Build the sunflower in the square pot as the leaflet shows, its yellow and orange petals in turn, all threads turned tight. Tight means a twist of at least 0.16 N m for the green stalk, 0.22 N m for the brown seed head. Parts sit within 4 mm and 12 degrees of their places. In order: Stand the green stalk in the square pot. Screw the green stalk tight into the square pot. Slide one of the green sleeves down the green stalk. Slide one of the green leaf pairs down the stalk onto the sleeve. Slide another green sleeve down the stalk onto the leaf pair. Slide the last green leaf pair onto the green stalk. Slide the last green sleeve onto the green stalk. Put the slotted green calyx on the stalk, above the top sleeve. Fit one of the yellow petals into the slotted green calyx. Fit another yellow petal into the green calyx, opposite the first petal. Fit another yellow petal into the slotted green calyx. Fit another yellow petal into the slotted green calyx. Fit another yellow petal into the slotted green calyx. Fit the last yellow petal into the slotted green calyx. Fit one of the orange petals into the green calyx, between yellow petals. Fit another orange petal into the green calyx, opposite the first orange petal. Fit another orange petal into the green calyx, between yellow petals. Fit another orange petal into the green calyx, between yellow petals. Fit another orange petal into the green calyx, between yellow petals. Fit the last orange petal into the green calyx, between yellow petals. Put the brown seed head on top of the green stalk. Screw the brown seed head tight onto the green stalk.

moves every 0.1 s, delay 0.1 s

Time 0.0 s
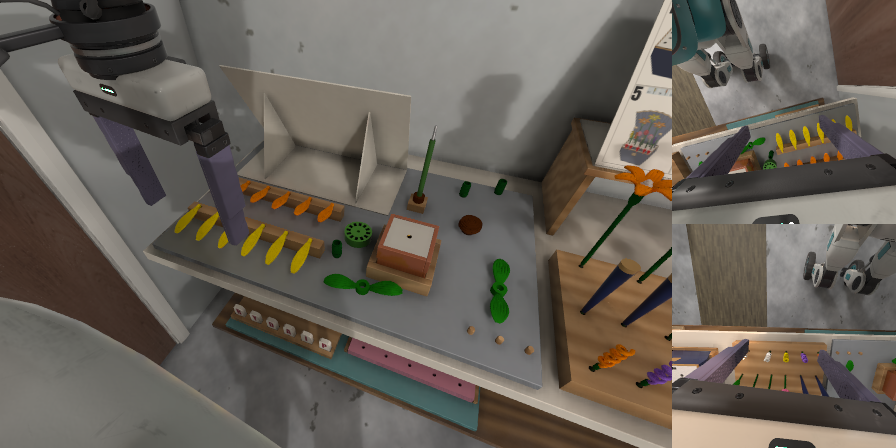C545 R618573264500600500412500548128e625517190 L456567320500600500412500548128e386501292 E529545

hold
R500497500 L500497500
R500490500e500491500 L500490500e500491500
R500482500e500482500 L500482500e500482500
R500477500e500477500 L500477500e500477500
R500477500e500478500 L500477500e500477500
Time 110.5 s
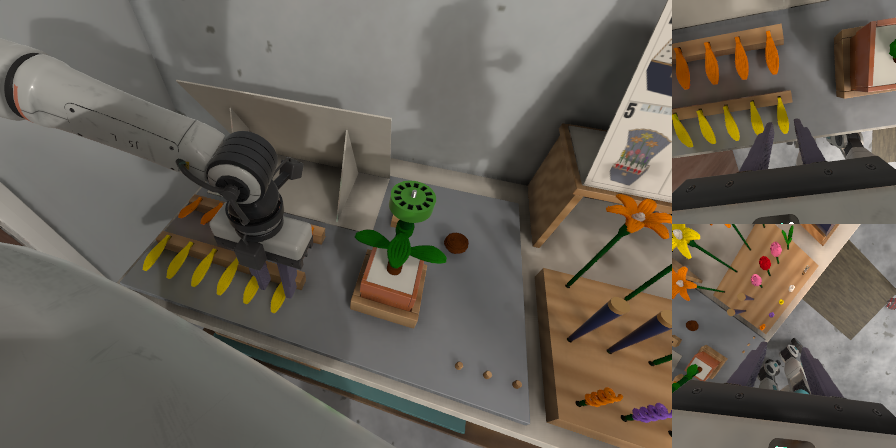C551 R597560255500600500520500402063e624514188 L474624317500600500595500468038e405528323 E528550

L499508500500499500500
L499515499e499513501
L499516499500499500500e500515501
L499514500e500509501
L500511500e503504502
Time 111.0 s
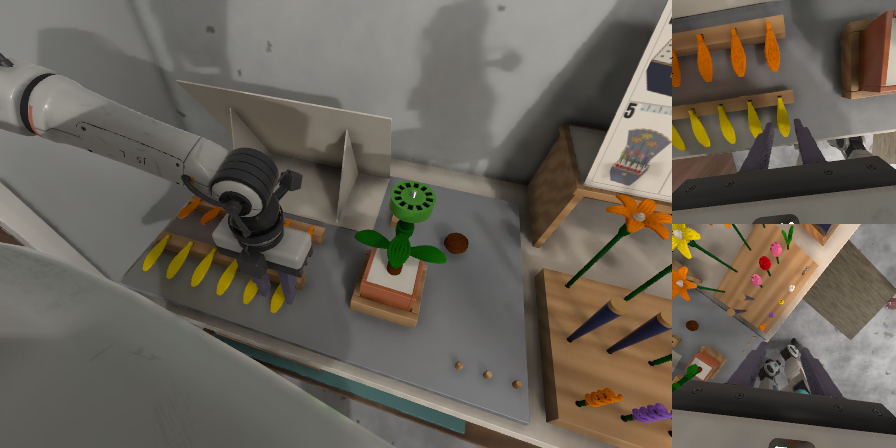C551 R597560255500600500520500402063e624514188 L474630317500600500595500469038e405532323 E528550

L500509500500500500462
hold
hold
hold
hold
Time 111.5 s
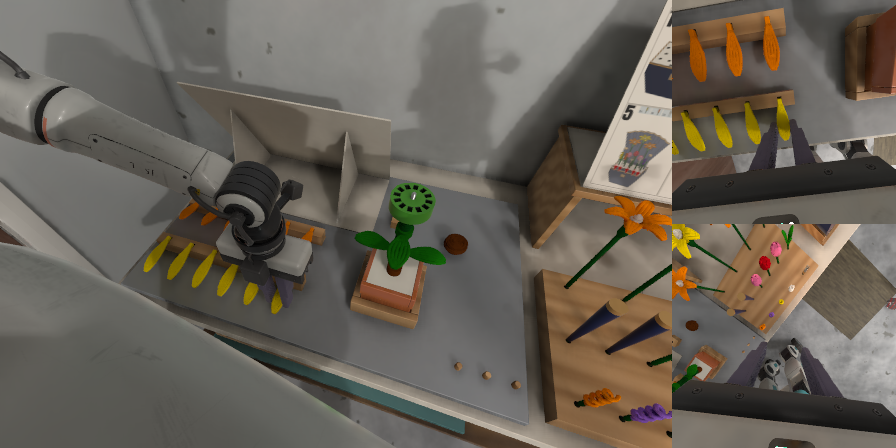C551 R597561255500600500520500402063e624514188 L474633317500600500595500469021e406534324 E528550

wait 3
L501491500
L502480500500502500500
L507467501499510500500
L513457501498519501500
L520450502498530501500
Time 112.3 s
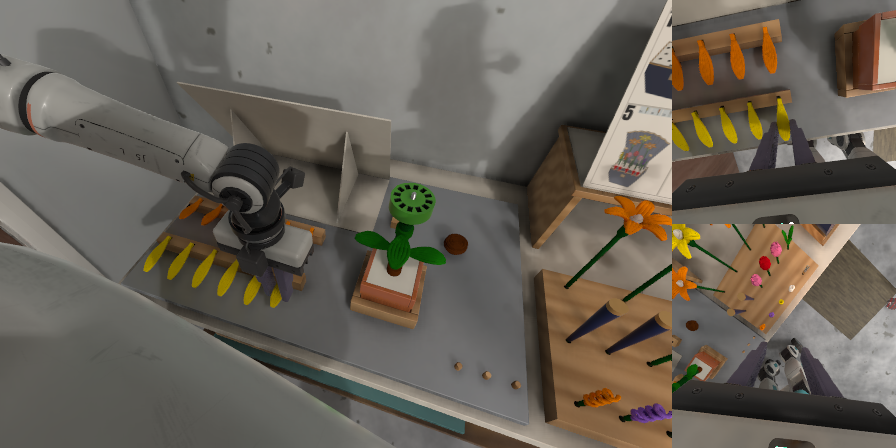C551 R597561255500600500520500402063e624514188 L475625317500600500593500463021e405531323 E528550

L525446503498538502500e525473508
L527445504498542503500e530469508
L527444504498544503500e531471506
L526444504498544503500e530474504
L526444505499544503500e531474502
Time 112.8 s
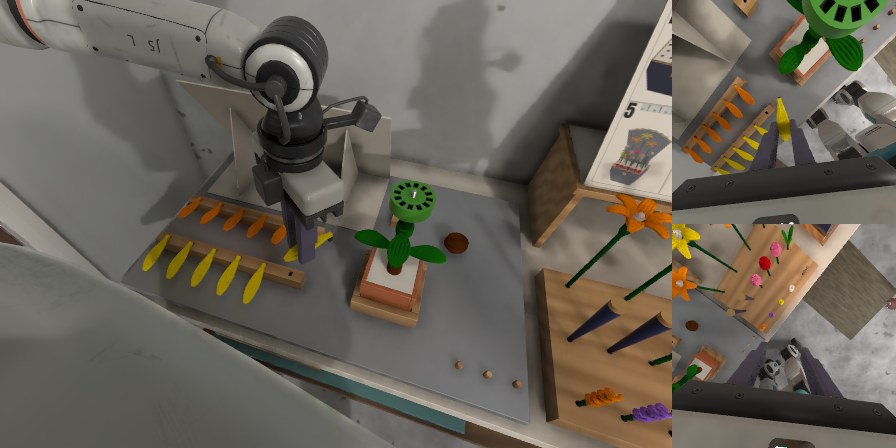C551 R597560255500600500520500402063e624513188 L488595319495600498548501412021e417516326 E528550

L527446510499541503500
L528449515500536503500
L527459519500527502500
L524472520500519501500
L517490516500512500500
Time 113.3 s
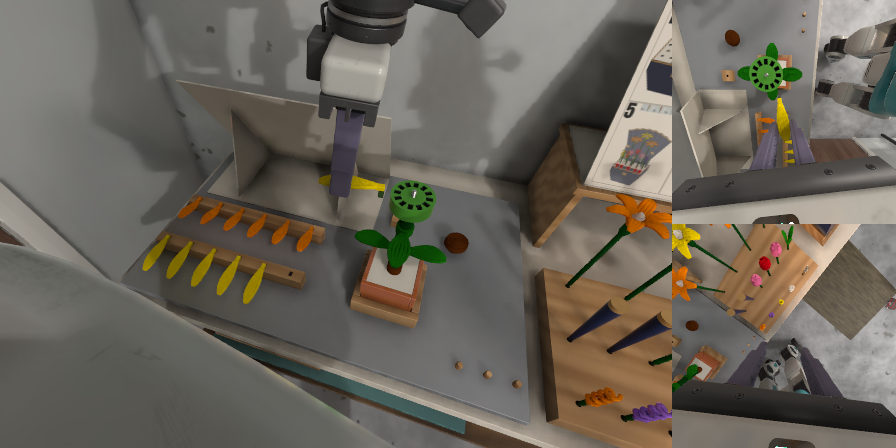C551 R597560255500600500520500402063e624513188 L502567325490600502480500402021e434505327 E528550

L511505511501507500500
L505513505501503500500
L502514502
L500509500
hold
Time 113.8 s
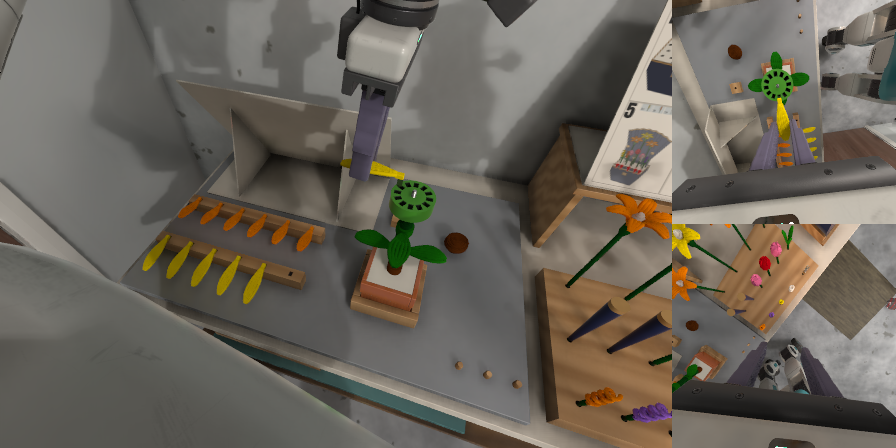C551 R597560255500600500520500402063e624513188 L508567330490599503467500405021e440506328 E528550

hold
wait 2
L500501501
L500503501500499500500
L500505500
L500506500
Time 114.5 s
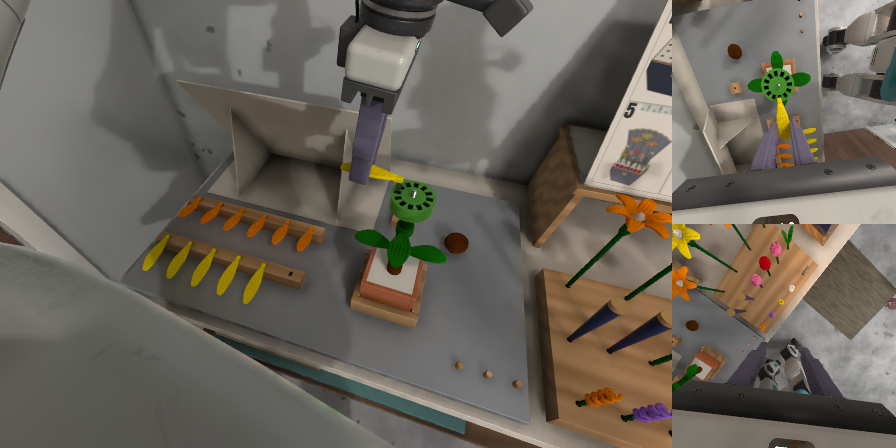C551 R597560255500600500520500402063e624514188 L508569330490599503468500405021e439507328 E528550

L500507500
L500508500
L500507500
L500505500
hold
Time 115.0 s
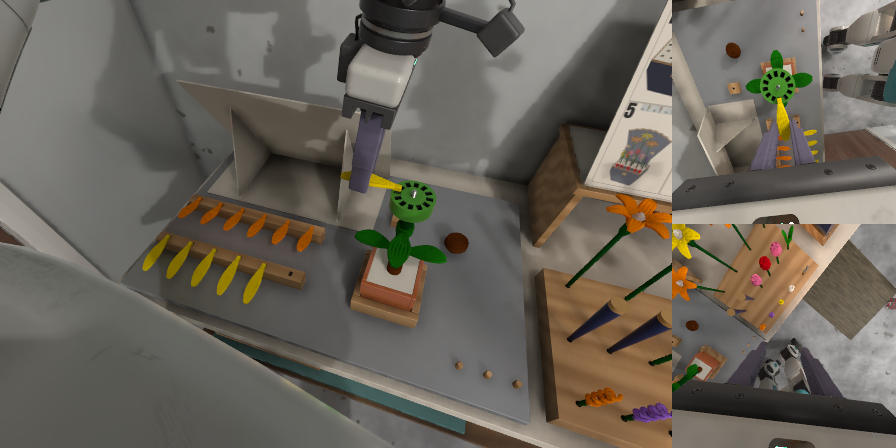C551 R597560255500600500520500402063e624514188 L508573330490599503468500405021e439508329 E528550

hold
hold
L500500500500500500510
hold
hold
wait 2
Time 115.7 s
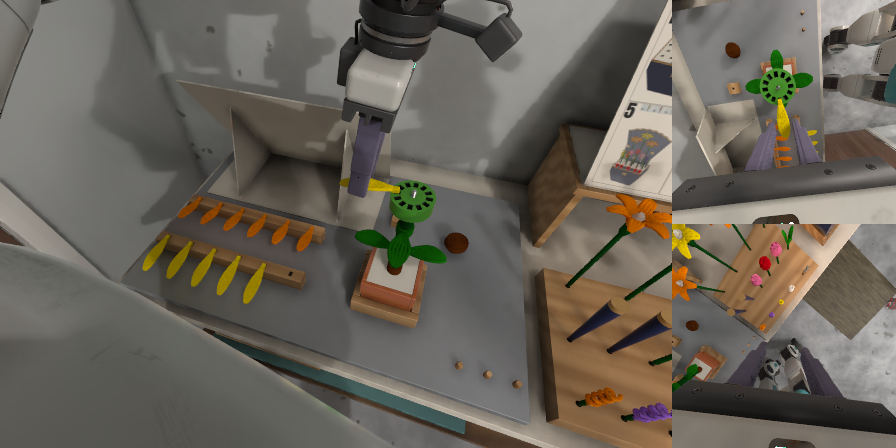C551 R597560255500600500520500402063e624514188 L508574330490599503468500405031e439509329 E528550

hold
L499494500
L498484500500499500500
L492483502500495500500e491491496
L481493504500488499500e480495496
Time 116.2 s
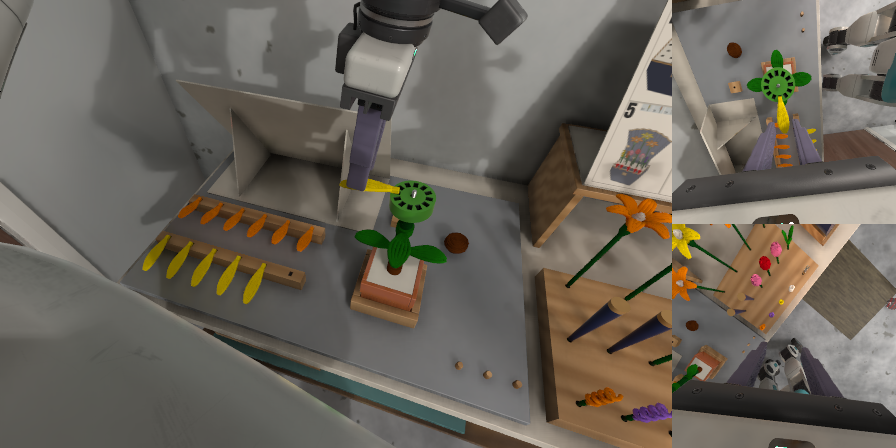C551 R597560255500600500520500402063e624514188 L507569330490599503470500405031e439508328 E528550

L469510505500480499500
L459525506500473498500
L456538504500469498503
L460547500499469498500
L464551496500468498506
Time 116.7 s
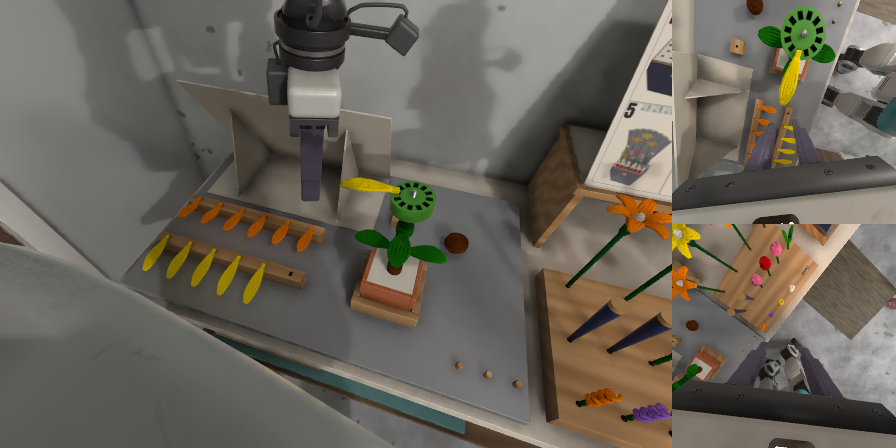C551 R597560255500600500520500402063e624514188 L488581332493600499515500401031e420512326 E528550

L466553493501467498500
L467552489501464498500e465522485
L467551485501460498500
L467550483502458498500
L469550482502459499500
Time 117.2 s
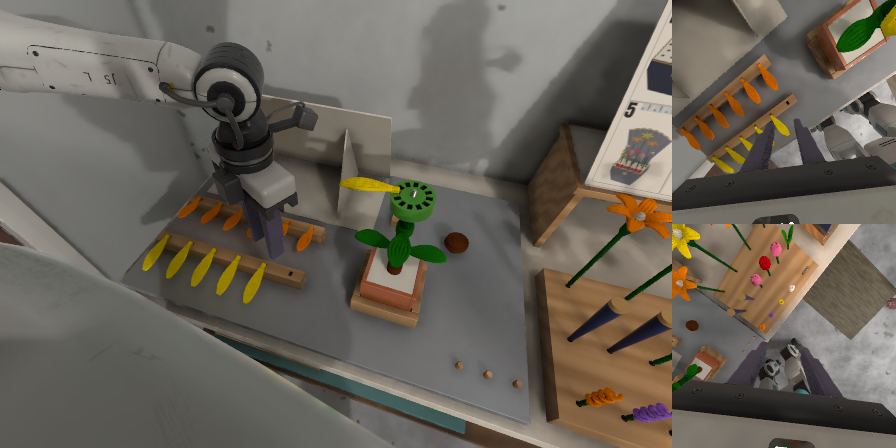C551 R597560255500600500520500402063e624513188 L469609327498600498574500433037e400526319 E528550

L476546486502467499500
L486539492501480499500
L494529497501491500500
L498520499
L500511500
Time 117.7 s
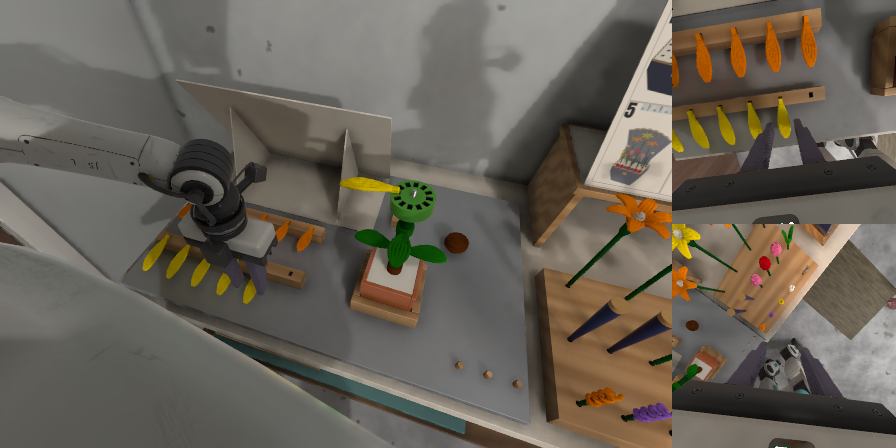C551 R597560255500600500520500402063e624513188 L461630321500600500595500470037e391535312 E528550

L500504500
hold
hold
L501499501
L502499502500501500463e502497503
Le502497503
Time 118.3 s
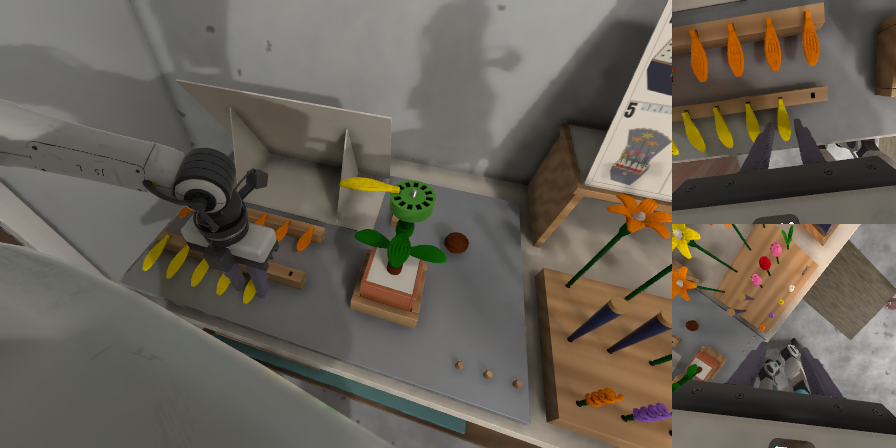C551 R597560255500600500520500402063e624513188 L460632321500600500595500470037e392536313 E528550

hold
hold
hold
hold
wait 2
L500491500
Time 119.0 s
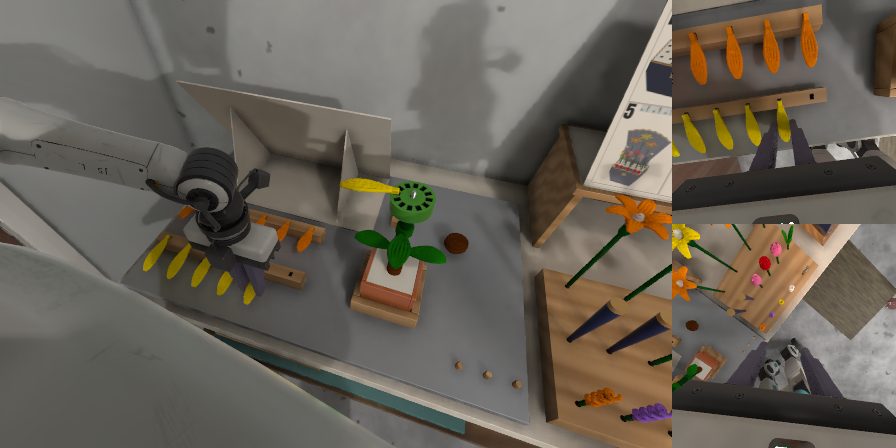C551 R597561255500600500520500402063e624514188 L461633322500600500595500469021e392535314 E528550

L502480500500498500500
L511469498499491500500
L521462496498482500500
L531457494498473501500e523481518
L538455493498467501500e532477522
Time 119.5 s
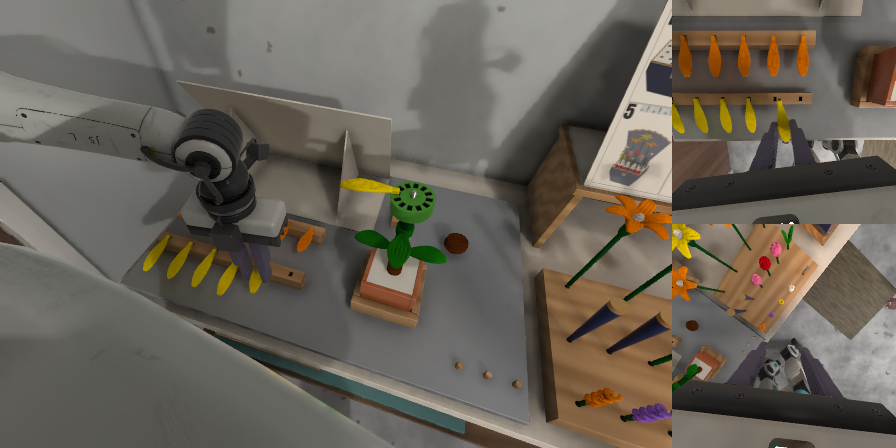C551 R597561255500600500520500402063e624514188 L467618321501600499599499488021e393533315 E528550

L542455492497464500500e534476520
L543456490497463499500
L543456489497464499500
L543456488497465498500
L542456488498466498500
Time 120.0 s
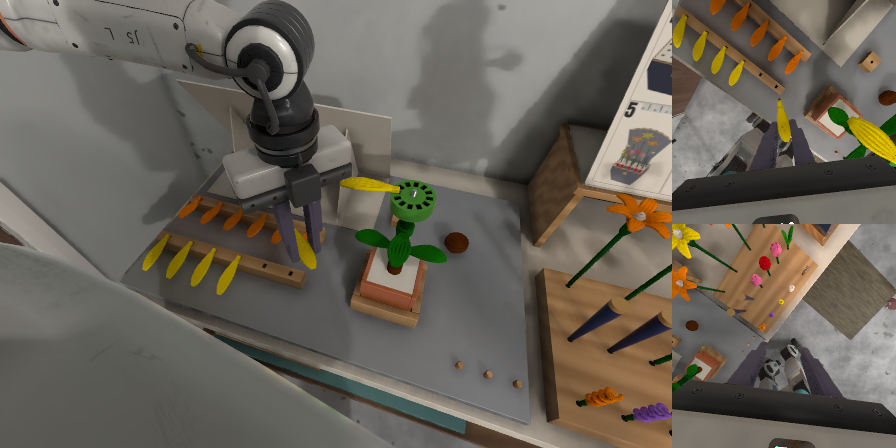C551 R597560255500600500520500402063e624513188 L490593316503600495585500552021e412519325 E528550

L543457489498469498500e536468502
L547461494498474498500e541469500
L551465501499478498500e544477500
L553470506499483499500e547482498
L554474510500487499500
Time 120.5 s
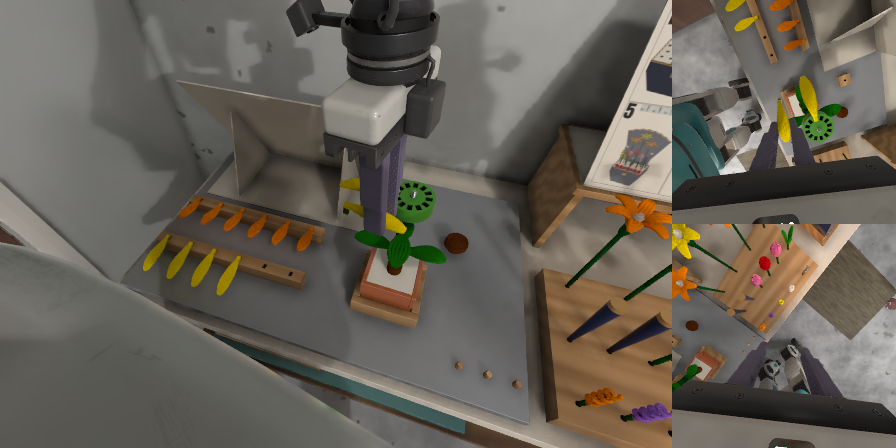C550 R597560255500600500520500402063e624514188 L513573313507600495552500586021e433504326 E528550

L552480512500490498500
L548486512500492498500
L535498509501494499500
L521508506501496499500
L509514504
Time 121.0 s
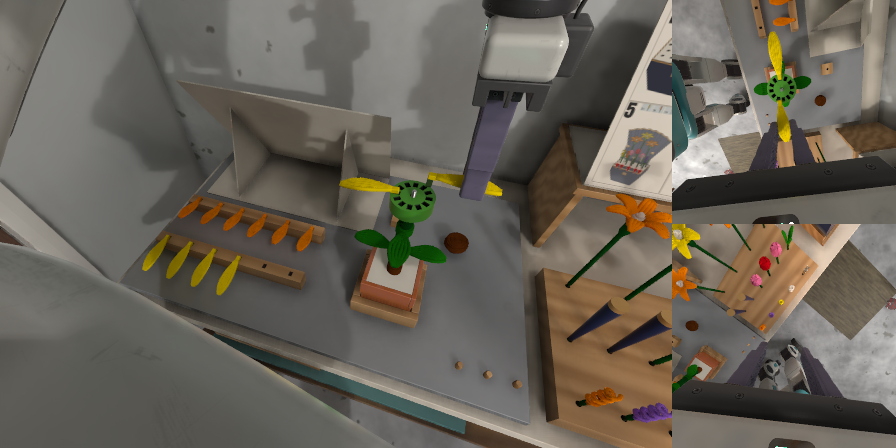C551 R597560255500600500520500402063e624513188 L540564318509600496534501594021e457499323 E528550

L502514502
L500508501
hold
hold
L499501500
hold
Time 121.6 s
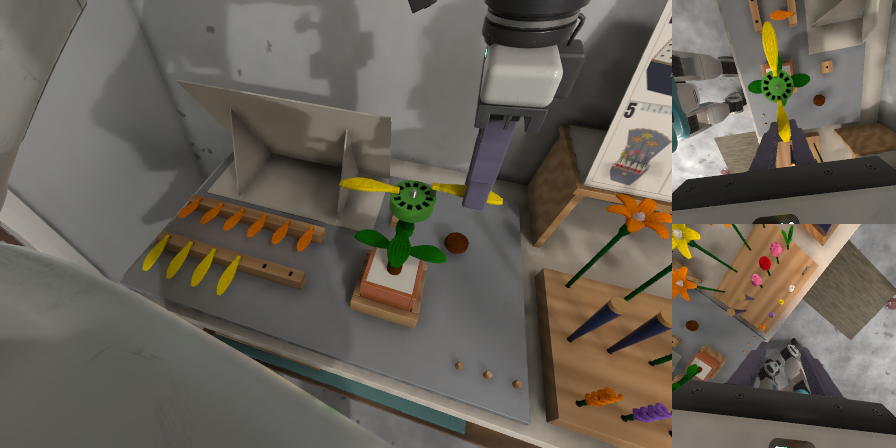C551 R597560255500600500520500402063e624513188 L541569319510599496534500594021e459501324 E528550

L500500500
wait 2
L499501500
L499502500500501500500
L499504500
L500506499
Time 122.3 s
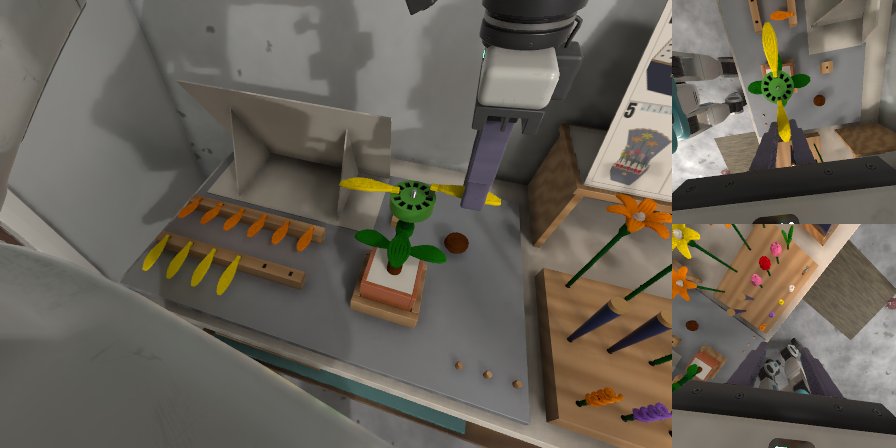C551 R597560255500600500520500402063e624513188 L541569319510599496534500594021e459502324 E528550

L500508499
L500508500
L500506501
L500504500
L500503500
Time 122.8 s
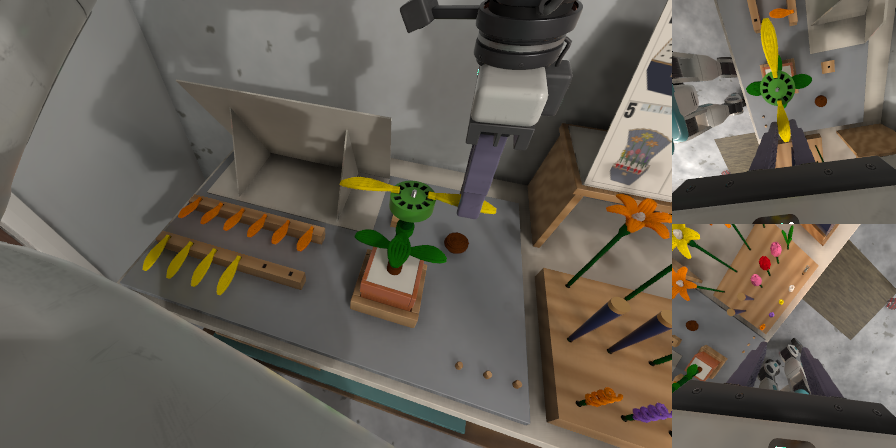C551 R597560255500600500520500402063e624513188 L541573318510599496534500594021e459503325 E528550

hold
hold
hold
L500500500500500500510
hold
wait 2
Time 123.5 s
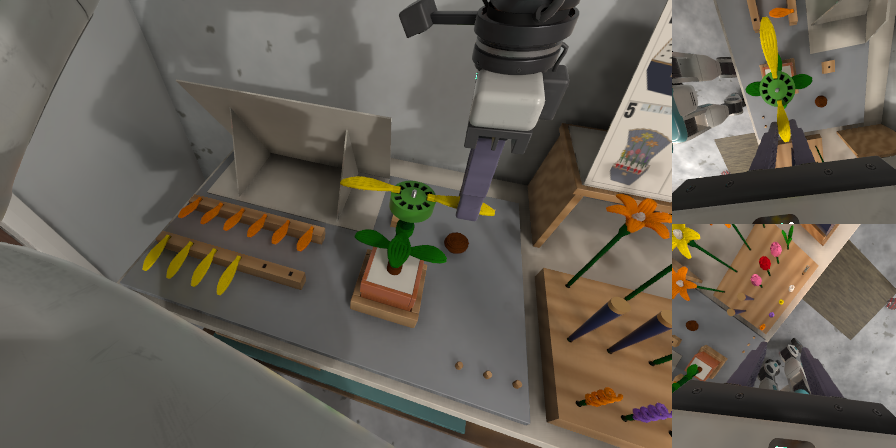C551 R597560255500600500520500402063e624513188 L541573318510599496534500594021e459503325 E528550

hold
hold
L499494500
L498484499
L491480498
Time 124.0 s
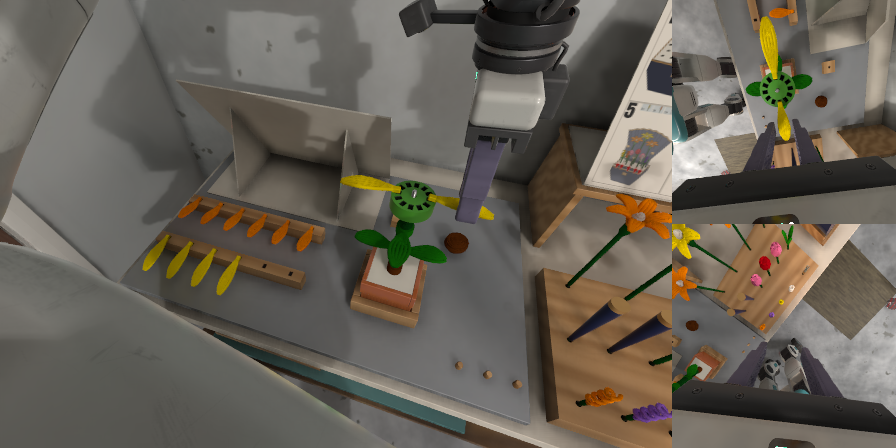C551 R597560255500600500520500402063e624513188 L541573318510599496534500594031e459503325 E528550

L478484495
L463492492
L451501490500502500500
L445511491500507501500
L443521495500515502500
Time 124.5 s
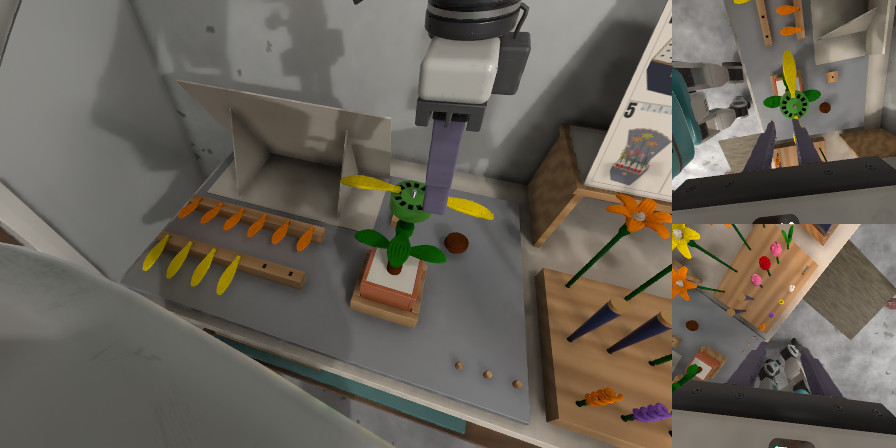C551 R597560255500600500520500402063e624514188 L526567315511599497535499594031e444500325 E528550

L446530500500524502504
L451538505501532503500
L454541509502537503505
L456542511502538503500e466527497
L455542510502536502500e465525492
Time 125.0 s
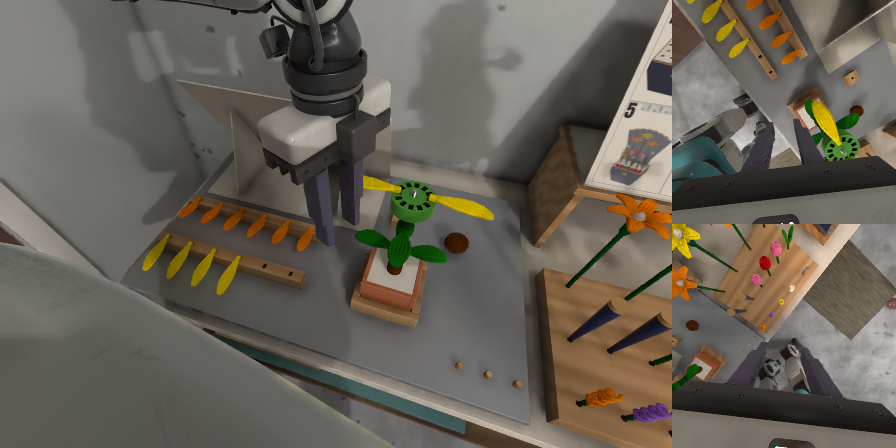C551 R597560255500600500520500402063e624514188 L498583316506600495575499566036e419513326 E528550

L453540510502533502500e462523487
L452538510502530501500
L452536510502528501500
L451535509502526501500
L451535508502524500500
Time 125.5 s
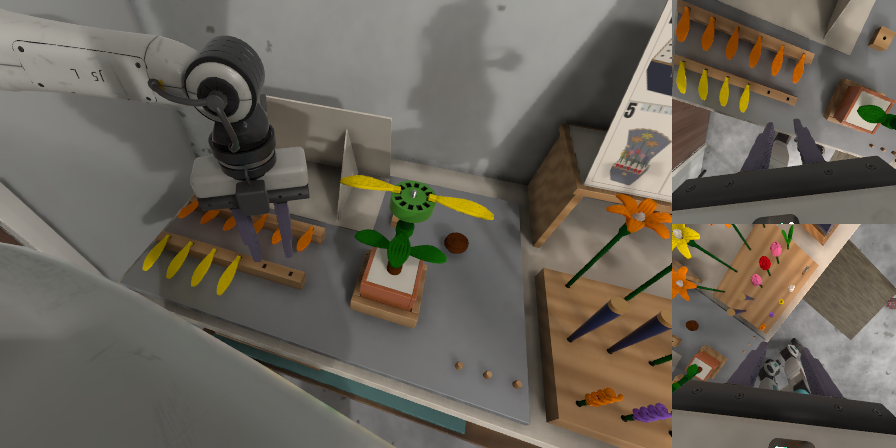C551 R597560255500600500520500402063e624514188 L472605322501600497599499512036e397527317 E528550

L454536507502522500500
L459537507502520500500
L469534506502516501500
L482529503501509501500
L493523501
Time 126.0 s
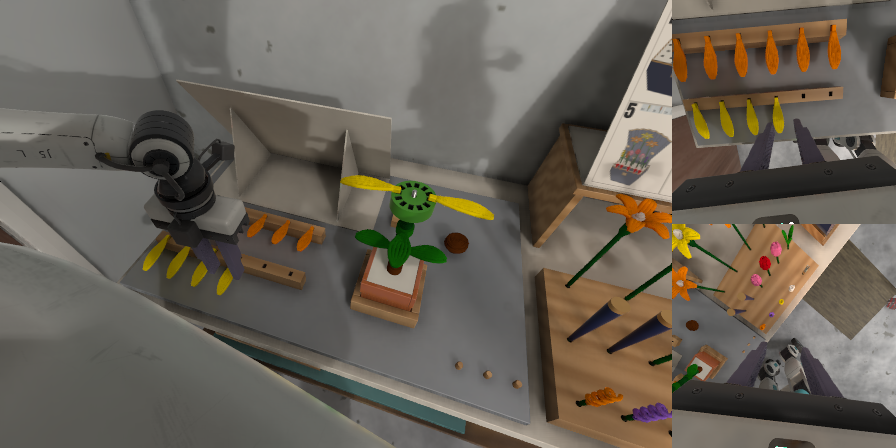C551 R597560255500600500520500402063e624514188 L449625325500600499596500473036e381536301 E528550

L498517501500501500500
L500510501
hold
hold
hold
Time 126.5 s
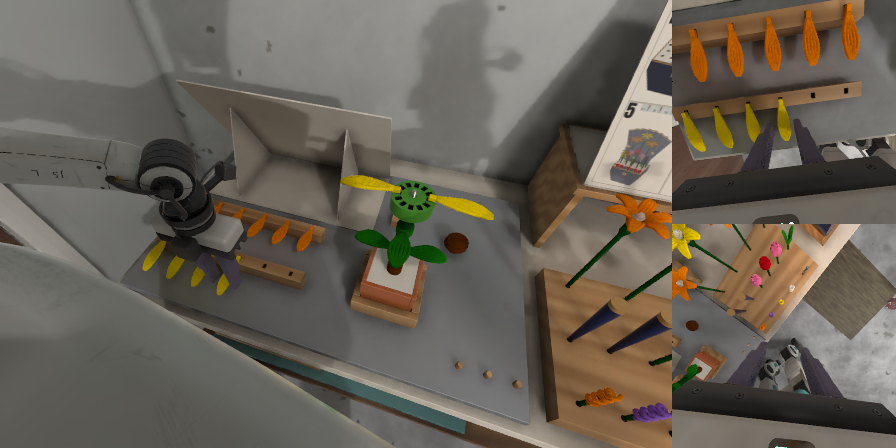C551 R597560255500600500520500402063e624514188 L447633326500600499595500470036e382537302 E528550

L500500500501500500464
hold
hold
hold
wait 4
L501490500
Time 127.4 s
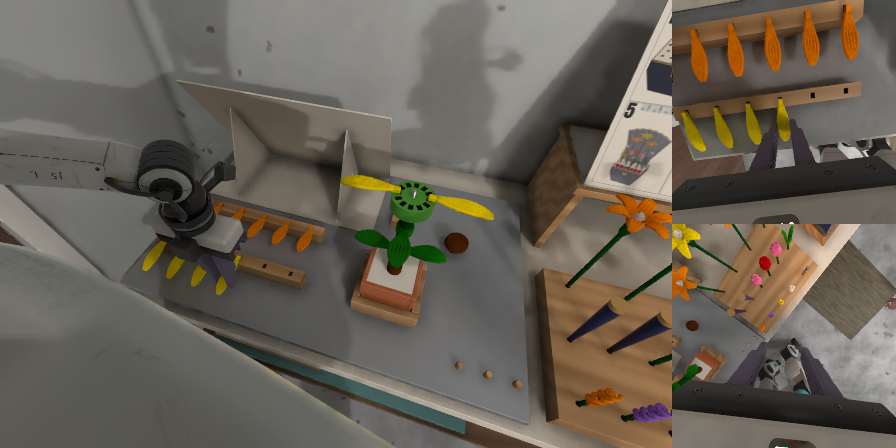C551 R597560255500600500520500402063e624513188 L447633326500600500595500470021e382537302 E528550

L503480499
L512471497
L524466495
L537463492e523486527
L545463490499499500500e532480534
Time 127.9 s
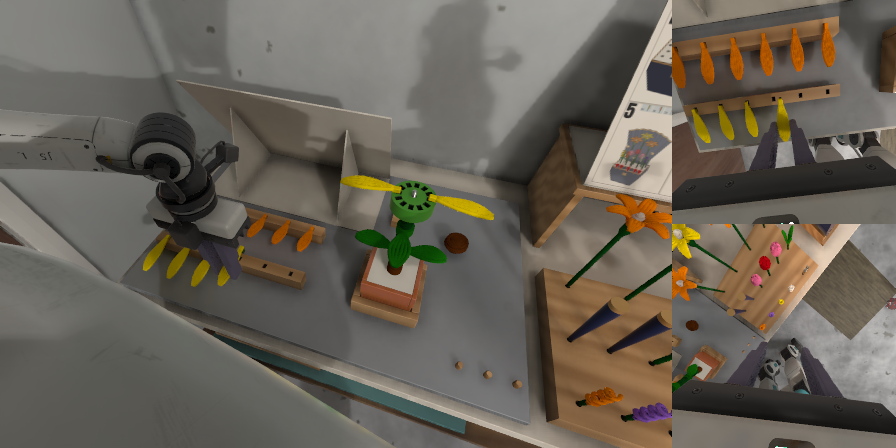C551 R597560255500600500520500402063e624514188 L451623325500600501595500470021e383536304 E528550

L548464489499498500500e540478536
L548465488498495500500e542476532
L548464486497488500500
L546461486496480500500
L545460485495474500500
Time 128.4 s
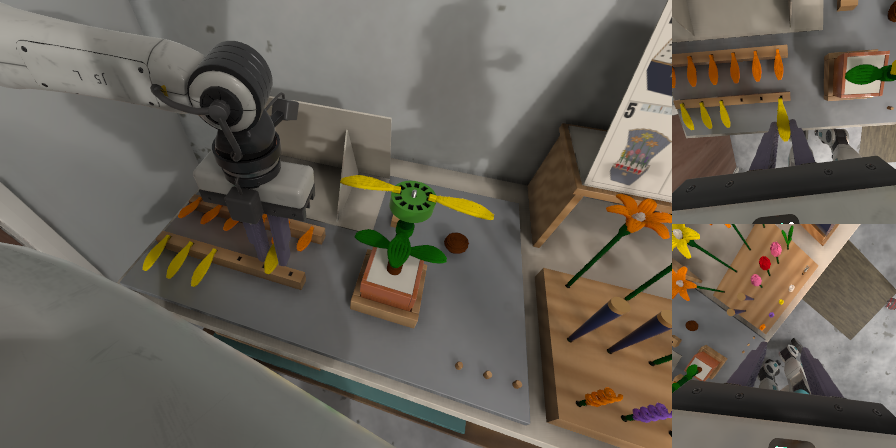C551 R597560255500600500520500402063e624513188 L478601318499600499598500479021e404523321 E528550

L544459486494472500500
L546460487495478500500
L547461489497487499500e543473503
L548463490499494499500
L548465491499497499500
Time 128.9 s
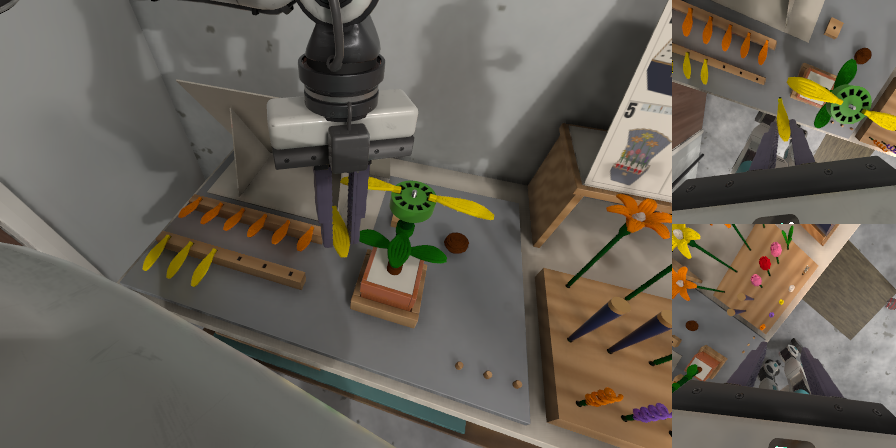C551 R597560255500600500520500402063e624513188 L503579311501600490598501520021e428509327 E528550

L546470492
L541477494
L530490495
L519502497
L509510499
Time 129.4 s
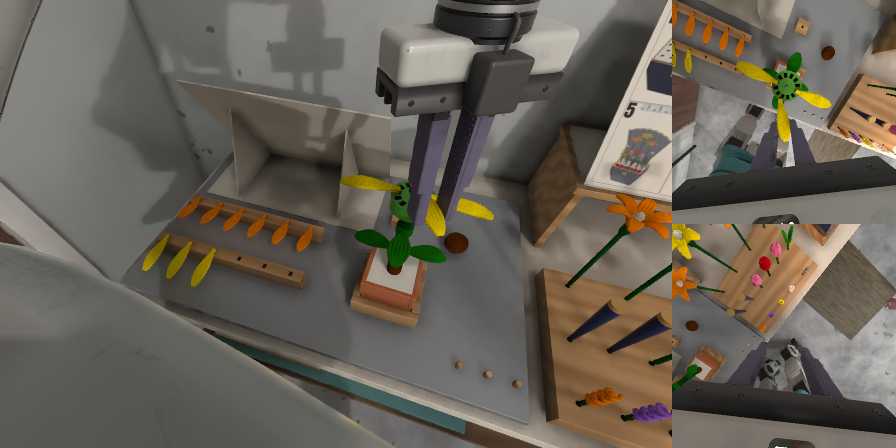C551 R597560255500600500520500402063e624513188 L526565307501599489598501522021e451501325 E528550

L502513500
L499509500
hold
hold
hold
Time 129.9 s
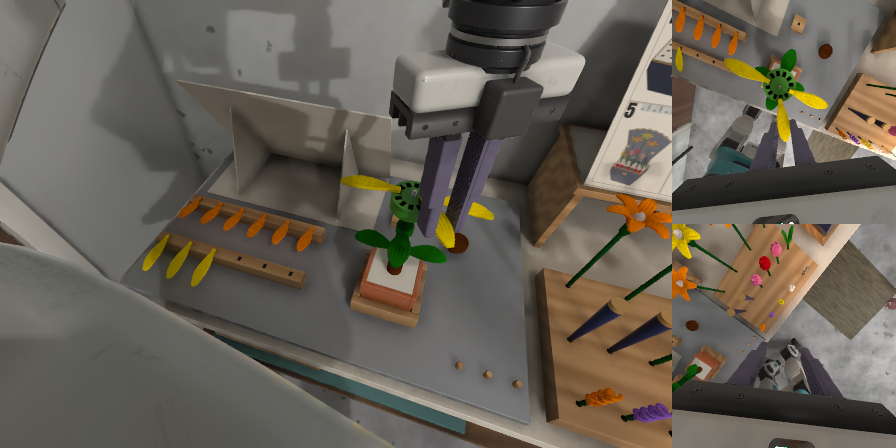C551 R597560255500600500520500402063e624513188 L528569307502599490598500522021e453503326 E528550

hold
L500501500500501500500
L500503500
L500505500500501500500
L500506500
L500507500
L500507501
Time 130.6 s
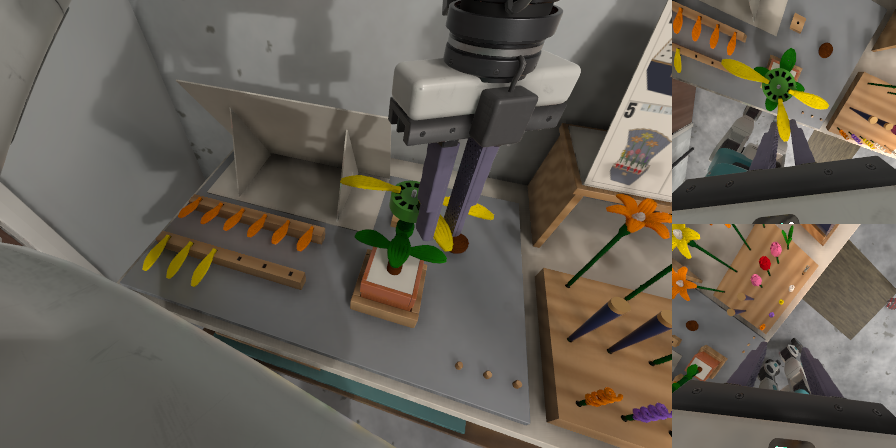C551 R597560255500600500520500402063e624513188 L528570306502599489598500521021e453504326 E528550

L500506501
L500505500
hold
L500501500
hold
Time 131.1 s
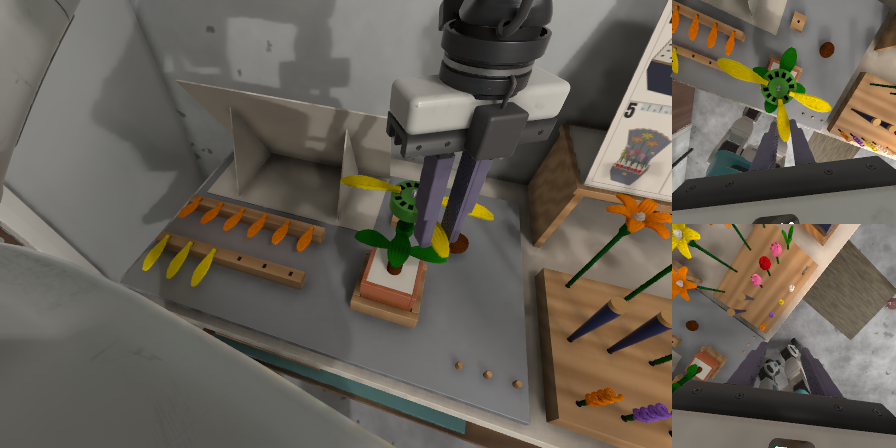C551 R597560255500600500520500402063e624513188 L528574307502599490598500521021e453505327 E528550

hold
L500500500500500500510
hold
hold
hold
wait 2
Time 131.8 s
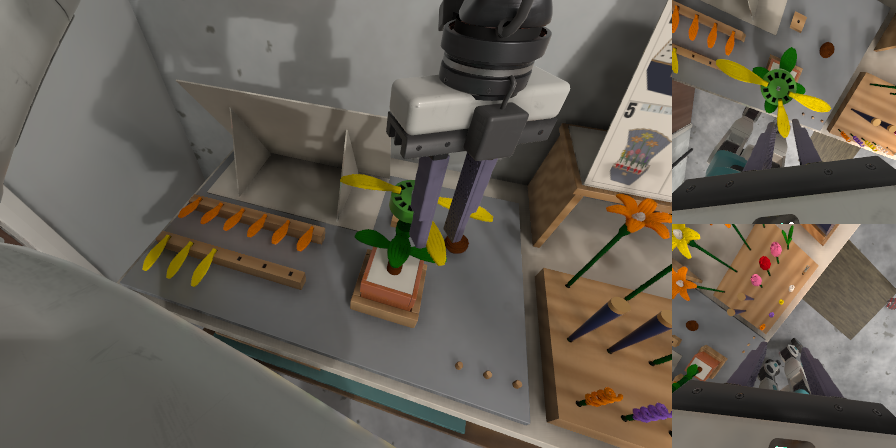C551 R597560255500600500520500402063e624513188 L528574307502599490598500521031e453505327 E528550

L500495500
L498486500
L491484501
L480491504
L466502507
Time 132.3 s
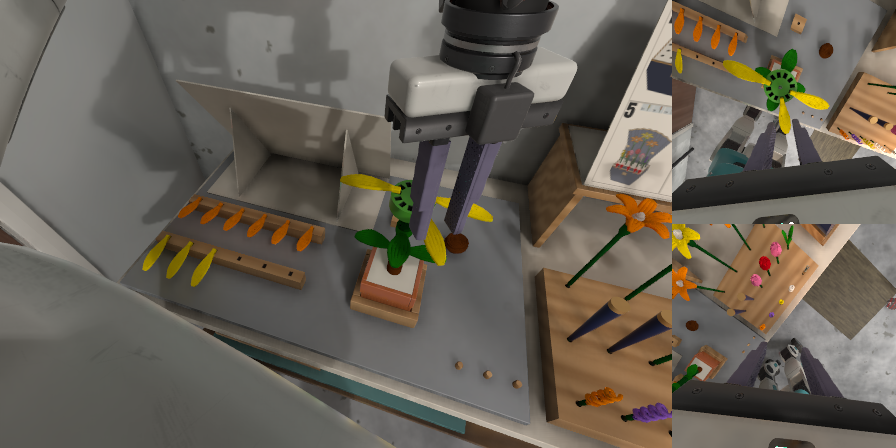C551 R597560255500600500520500402063e624513188 L526569307502599490598500521031e451503326 E528550

L454512510
L447520511500502501500e448512501
L446524511501504501500
L447527511502508501503
L448531512503513501500
